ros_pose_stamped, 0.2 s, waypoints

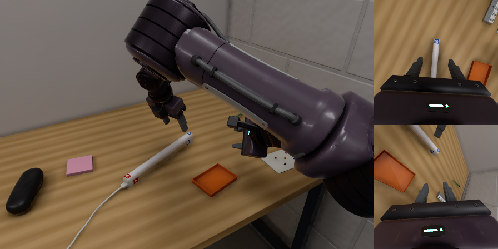R 470 176 124, 80 2 -60, 57 -35 74, 38. L 632 314 106, 22 -34 -91, -84 -54 0, 66. Camera -73 512 541, 81 -27 -51, -32 -95 -1
right_pose: {position: {x: 0.4695, y: 0.1764, z: 0.1237}, orientation: {x: 0.732, y: 0.515, z: 0.373, w: 0.245}}
right_gripper: {position: 0.0376}
left_pose: {position: {x: 0.6316, y: 0.3144, z: 0.1058}, orientation: {x: 0.858, y: -0.469, z: 0.183, w: 0.099}}
left_gripper: {position: 0.0659}

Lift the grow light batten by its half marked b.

right_pose: {position: {x: 0.4697, y: 0.1760, z: 0.1053}, orientation: {x: 0.732, y: 0.515, z: 0.373, w: 0.245}}
left_pose: {position: {x: 0.6316, y: 0.3148, z: 0.0868}, orientation: {x: 0.858, y: -0.469, z: 0.183, w: 0.099}}
